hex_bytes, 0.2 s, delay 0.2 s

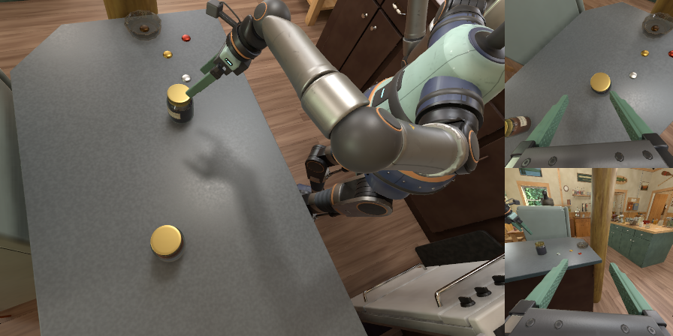R 391 485 900, -98 17 -4, -3 9 100, 80. L -35 521 451, -57 82 3, 28 16 95, 80. Camera 1633, 16 90 41, 98 -17 0

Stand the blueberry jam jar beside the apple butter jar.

8008008008008008000007FA82C8CA7508407FB000
